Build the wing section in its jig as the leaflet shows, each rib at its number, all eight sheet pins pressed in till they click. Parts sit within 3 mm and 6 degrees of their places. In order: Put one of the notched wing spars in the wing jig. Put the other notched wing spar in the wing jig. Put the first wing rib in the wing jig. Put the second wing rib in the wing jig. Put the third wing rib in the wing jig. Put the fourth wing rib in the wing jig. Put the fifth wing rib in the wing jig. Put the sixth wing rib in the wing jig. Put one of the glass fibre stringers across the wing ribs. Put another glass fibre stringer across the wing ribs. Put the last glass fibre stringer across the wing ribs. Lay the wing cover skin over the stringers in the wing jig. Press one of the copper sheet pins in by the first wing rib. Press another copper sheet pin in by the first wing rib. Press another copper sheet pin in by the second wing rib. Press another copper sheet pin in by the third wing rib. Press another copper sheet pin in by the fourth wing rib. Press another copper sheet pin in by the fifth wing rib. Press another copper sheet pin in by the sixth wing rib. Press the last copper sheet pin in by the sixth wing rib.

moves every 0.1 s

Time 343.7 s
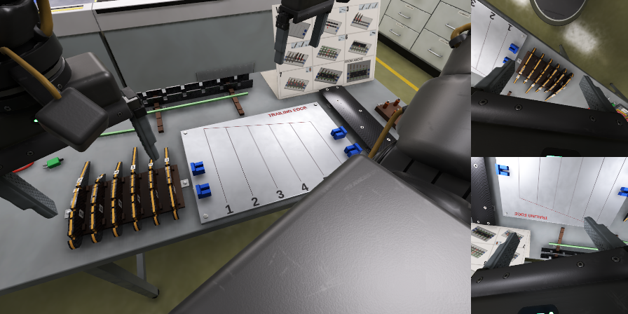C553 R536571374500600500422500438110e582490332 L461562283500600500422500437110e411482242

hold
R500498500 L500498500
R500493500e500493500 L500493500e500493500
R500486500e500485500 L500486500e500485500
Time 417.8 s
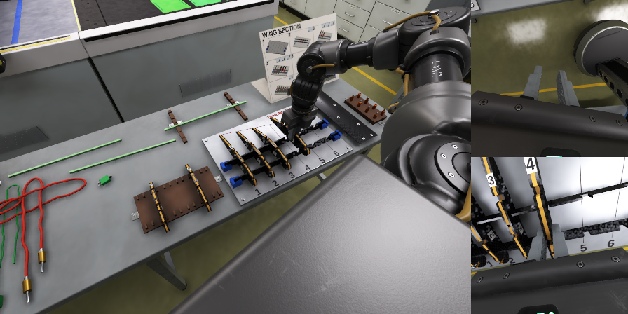C553 R553657388500600500588500547011e594556355 L362645220500600500599500512027e354552165

R500510499
R500512499
R500511500
R500511500
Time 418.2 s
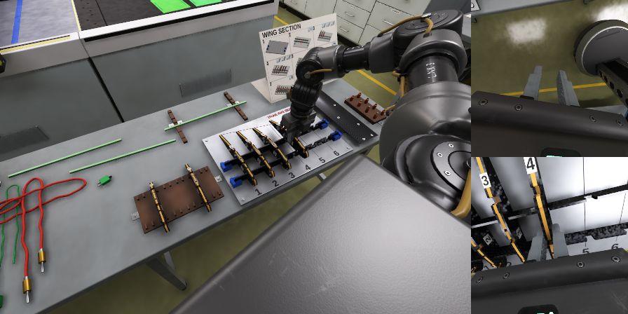C553 R553662388500600500588500547011e592558356 L362645220500600500599500512027e354552165

R500512500
R500512500
R500510500
R500506500
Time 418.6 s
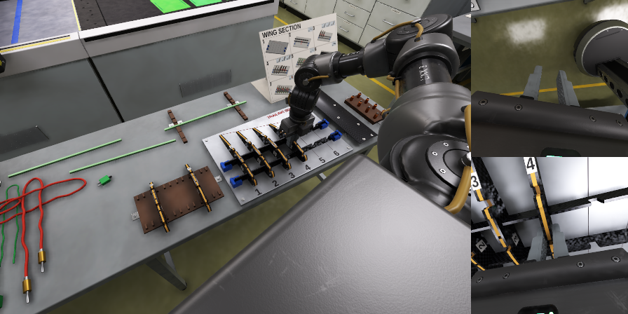C553 R553667388500600500588500547011e591560356 L362645220500600500599500512027e354552165

hold
hold
R500500499500500500520
hold
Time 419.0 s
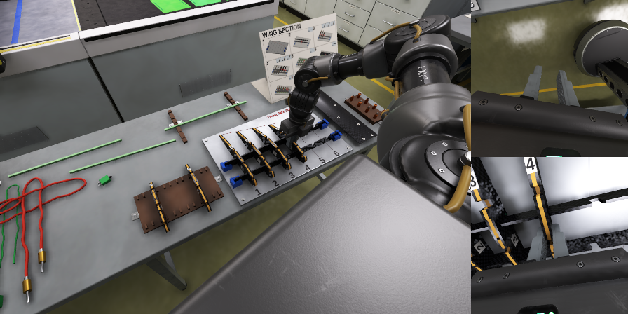C553 R553668388500600500588500547012e591561356 L362645220500600500599500512027e354552165

R500500500
hold
R500497500
R500484500
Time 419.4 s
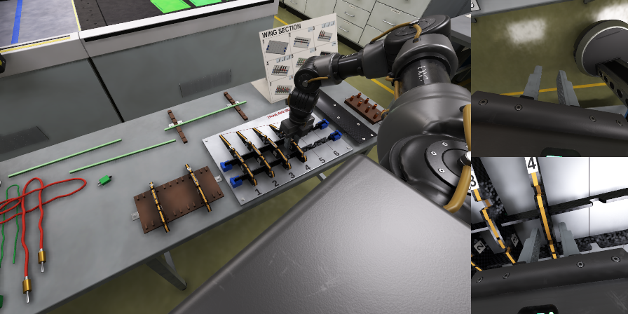C553 R553667387500600500588500547032e591560356 L362645220500600500599500512027e354552165

R498469499
R488462494
R476465488
R462479483e483489509
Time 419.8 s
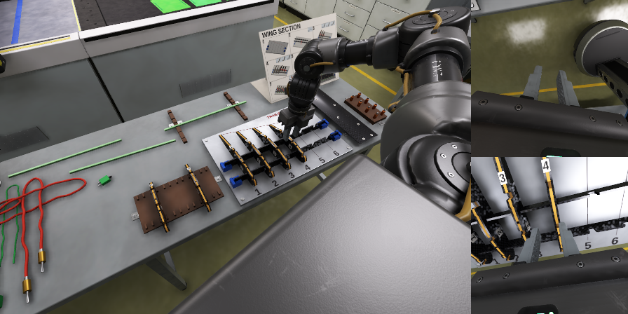C553 R548654385500600500588500547032e593556355 L362645220500600500599500512027e353552165

R453492480
R450500478
R450501477
R451500477
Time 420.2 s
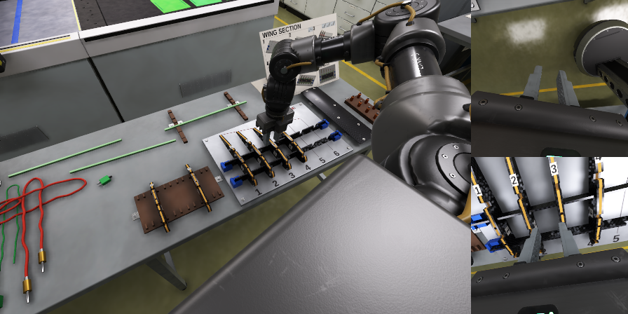C553 R529652377500600500588500547032e580554361 L362645220500600500599500512027e354552165

R451500476e457499513 Le500500499
R451500477
R450500477
R450500477
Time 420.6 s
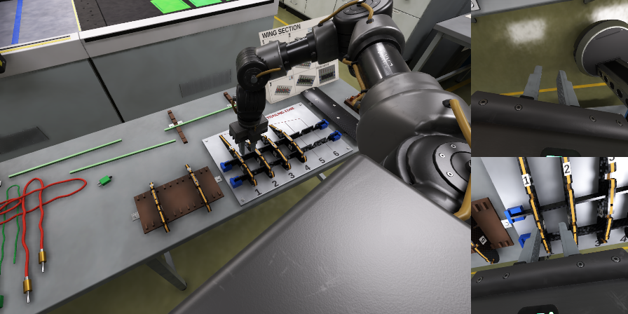C553 R508652367500600500588500547032e561555366 L362645220500600500599500512027e354553165

R450500478
R451500478e449500502
R451500477
R451499477
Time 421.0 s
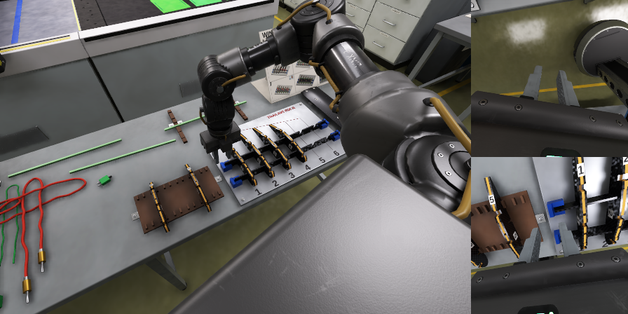C553 R487652358500600500588500547032e540555367 L362645220500600500599500512027e354553165

R451500477
R458500481
R466500485
R478500490
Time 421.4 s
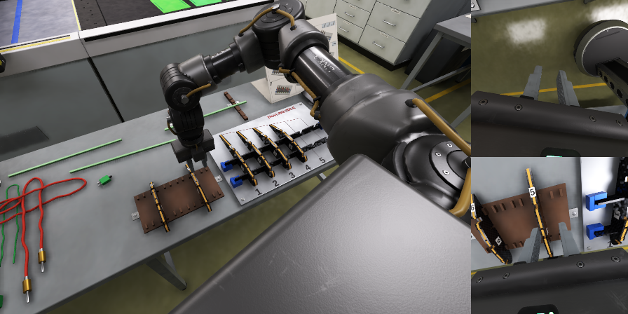C553 R469652350500600500588500547032e522557364 L362645220500600500599500512027e354553165

R488500494
hold
hold
R500500500
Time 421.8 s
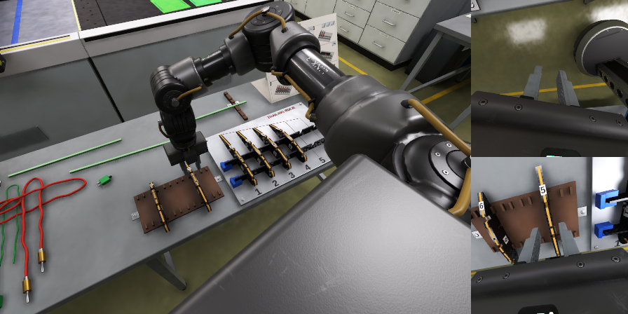C553 R466652349500600500588500547032e518557363 L362645220500600500599500512027e354553165

hold
R501501498
R506506489
R511512481
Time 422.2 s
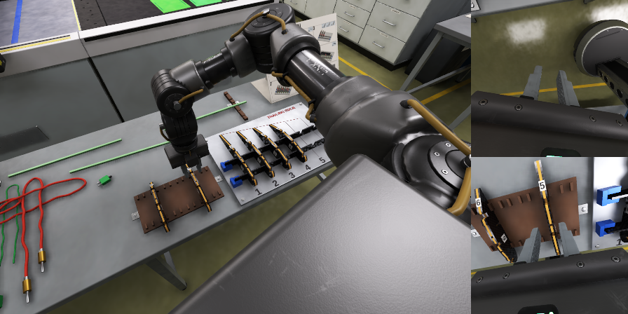C553 R467654346500600500588500547032e519558363 L362645220500600500599500512027e354553165

R511521482
R507528488e498518498
R503527494e495515497
R501521498e498513498
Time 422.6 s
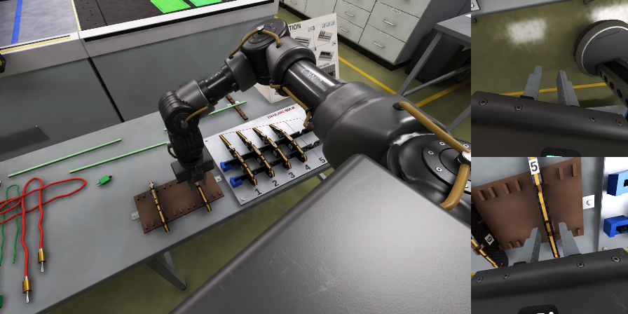C553 R469664341500600500588500547032e518565362 L362645220500600500599500512027e354553165

R500517500
R501515499
R500509500
hold
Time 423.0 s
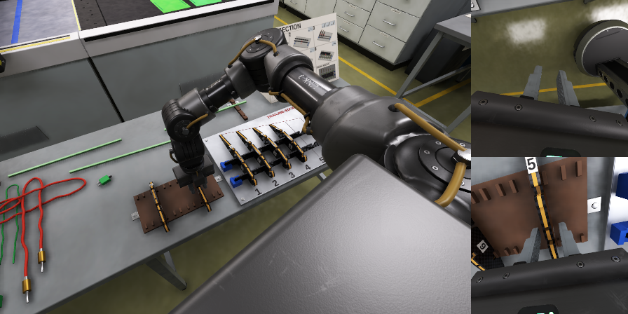C553 R469669341500600500588500547032e518569362 L362644220500600500599500512027e354553165

hold
R500500499500500500468
hold
hold
hold
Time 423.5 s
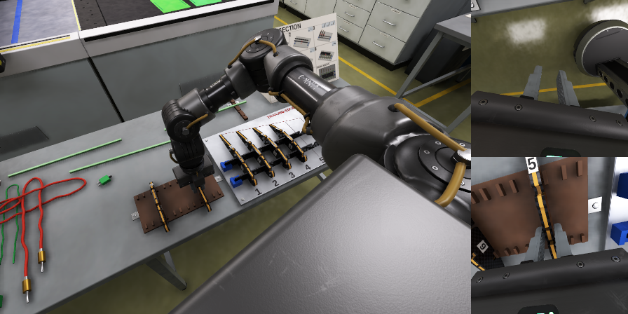C553 R469669341500600500588500547012e518569362 L362645220500600500599500512027e354553165

hold
hold
hold
hold
R501483500
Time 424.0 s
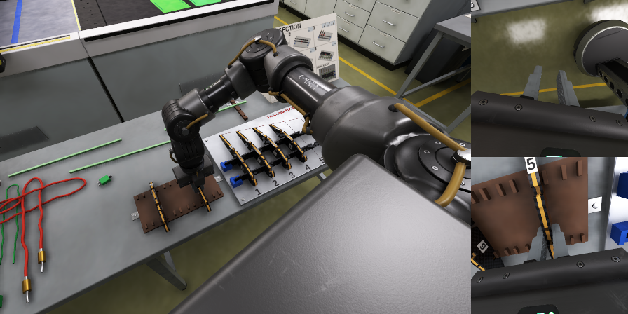C553 R470668341500600500588500547011e518569362 L362645220500600500599500512027e354553165

R502466501
R508456506
R518459510
R533473518
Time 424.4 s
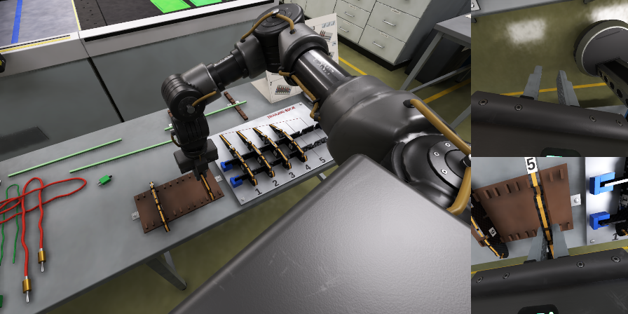C553 R475652344500600500588500547011e524559365 L362645220500600500599500512027e354553165

R544490524e546488510
R550499528e553494508
R550500529e555496504
R550500528e555497502
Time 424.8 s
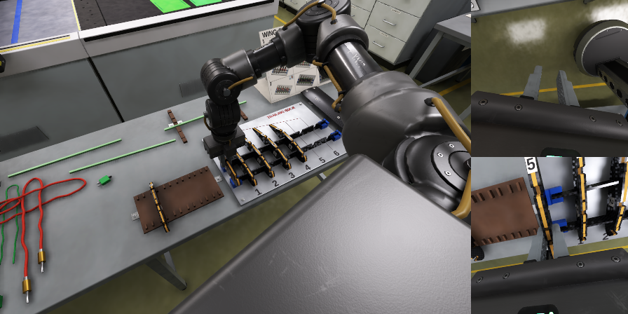C553 R495651355500600500588500547011e545555367 L362645220500600500599500512027e354553165

R548500527e552497498
R549500527e552498495
R549499527e550498492
R549499527e548499490
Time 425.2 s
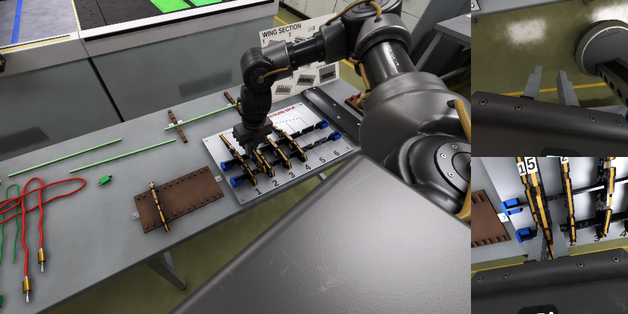C553 R515651366500600500588500547011e567554365 L362645220500600500599500512027e354553165

R548500527e543499488
R549500528e542498487
R549499528
R548499526
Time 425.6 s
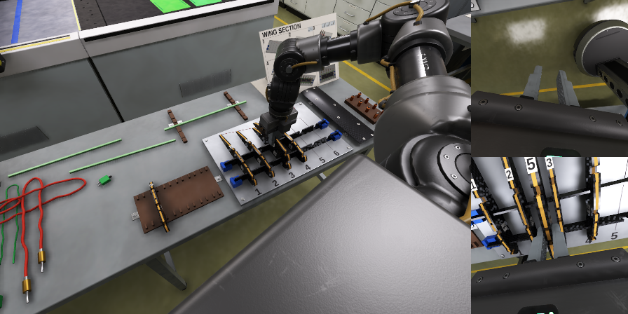C553 R536651378500600500588500547011e585554359 L362645220500600500599500512027e354553165

R549500527
R549500528
R548500527
R547501527
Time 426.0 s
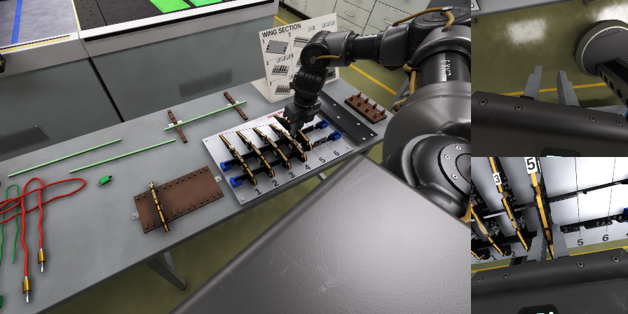C553 R556651389500600499588500547011e596555353 L362644220500600500599500512027e354553165

R545503525
R533512518
R519519510
R507515505
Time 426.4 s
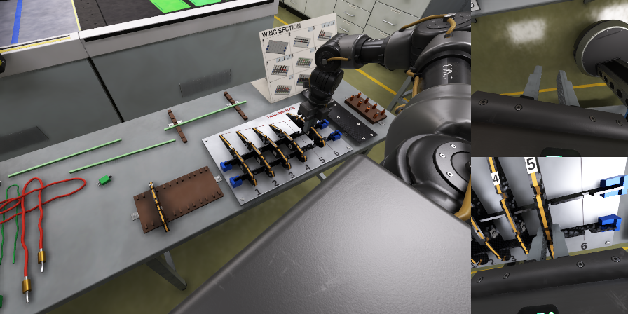C553 R568657395500600500588500547011e599557352 L362644220500600500599500512027e354553165

R502506502
hold
hold
hold
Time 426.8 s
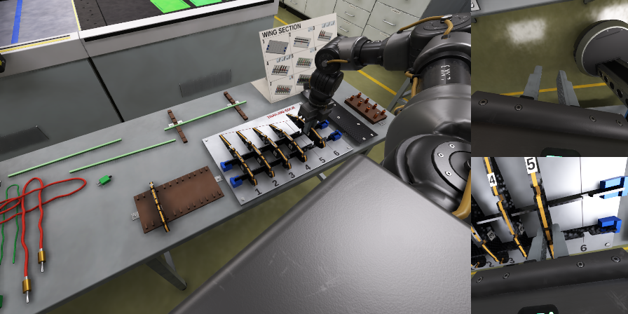C553 R569657396500600500588500547011e598557352 L362645220500600500599500512027e354553165

hold
R499505500e497498502
R499509500
R500511500
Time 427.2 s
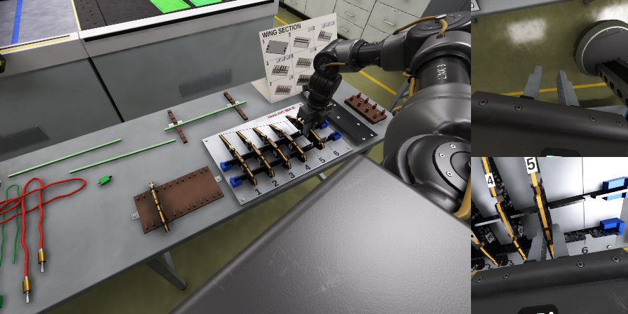C553 R568660396500600500588500547011e597557353 L362645220500600500599500512027e354553165

R501512499
R500512499
R500512500
R500511500
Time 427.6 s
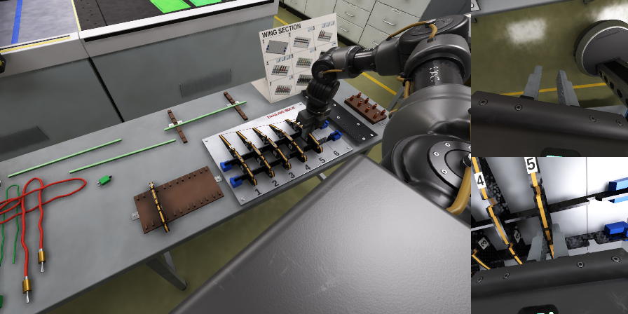C553 R569665396500600500588500547011e596559354 L362645220500600500599500512027e354553165

R500510500
R500506499
R500502499
hold
hold
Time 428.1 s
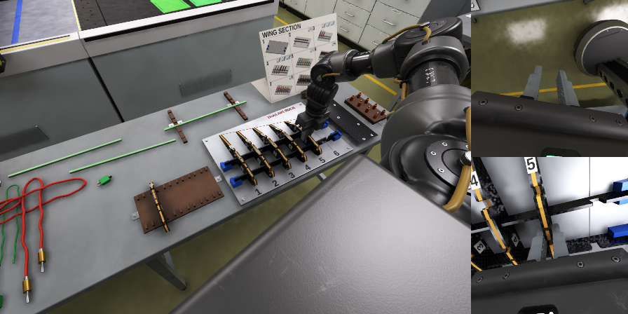C553 R569668396500600500588500547011e595561354 L362645220500600500599500512027e354553165

R500500500500500500520
hold
hold
hold
hold
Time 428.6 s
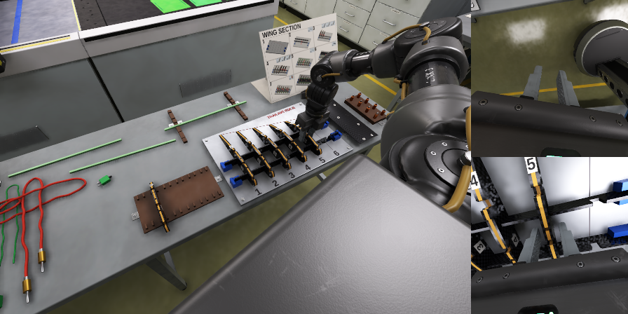C553 R569668396500600500588500547031e595561354 L362645220500600500599500512027e354553165

hold
R500491500
R500474500
R492462496
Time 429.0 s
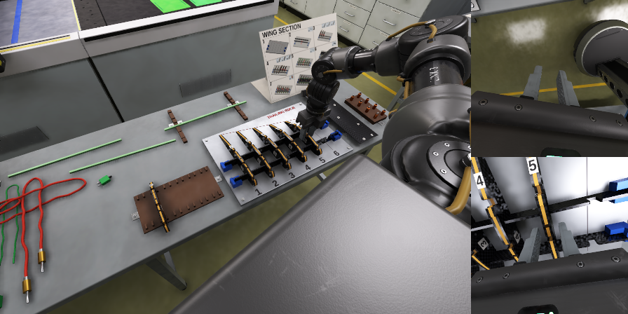C553 R569663395500600500588500547031e597559353 L362645220500600500599500512027e354553165

R478463489
R463473482
R453487478
R448497476e477495514 Le501500500
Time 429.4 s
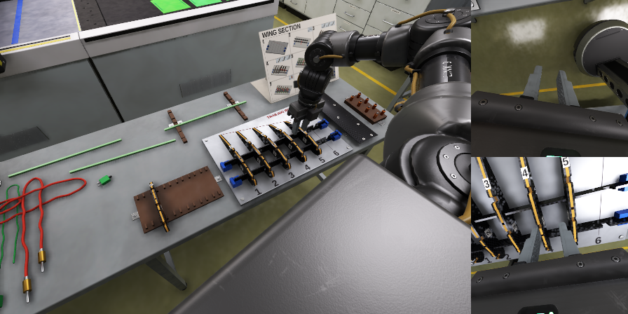C553 R555652390500600501588500547031e596555354 L362645220500600500599500512027e354553165

R448501475
R447500474
R447500474
R447500474
